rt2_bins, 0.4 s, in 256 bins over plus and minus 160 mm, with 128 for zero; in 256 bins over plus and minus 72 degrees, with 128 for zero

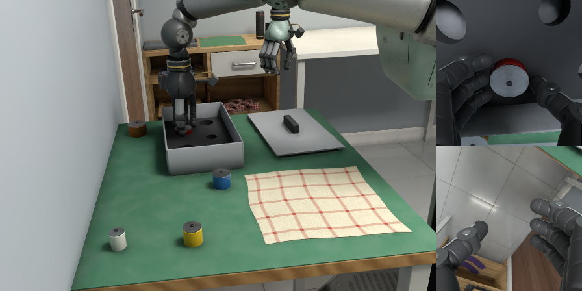R 363 -330 114, 0 0 -100, 75 66 0, 46, tips 0 -33 145, 23 31 146, 0 31 146, -23 31 146. L 641 -27 44, 1 0 -100, 0 100 0, 45, tips 0 32 146, 23 -28 147, 0 -30 147, -23 -28 147. Base. Camera 496 1019 449, 5 -91 -41, -100 -3 -4

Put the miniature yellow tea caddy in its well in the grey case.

0 128 128 128 128 128 128 160 128 128 128 128 128 128 128 128 128 128 128 128 126 147 153 128 128 128 171 128 125 128 128 128 128 128 131 128 128 128 128 128 128 128
